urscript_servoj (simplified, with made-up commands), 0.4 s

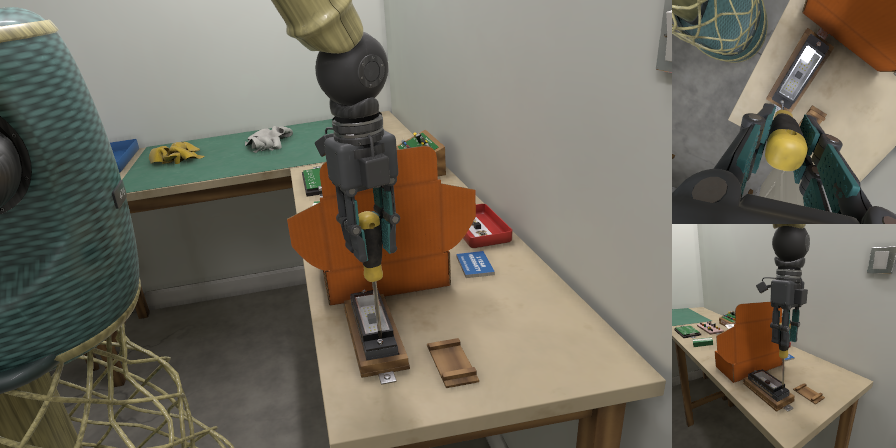R joints 155 6 10 129 -19 -28 100, 560 -171 221, 0 1 -100, 97 23 0, 31. Torso joints 656. Camera 456 -809 549, 9 90 -42, 98 -15 -12
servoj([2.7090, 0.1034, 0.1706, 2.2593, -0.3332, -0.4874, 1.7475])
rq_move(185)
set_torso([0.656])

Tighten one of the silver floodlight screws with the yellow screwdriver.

servoj([2.6684, 0.2757, 0.2757, 2.2582, -0.6856, -0.5794, 1.2281])
rq_move(206)
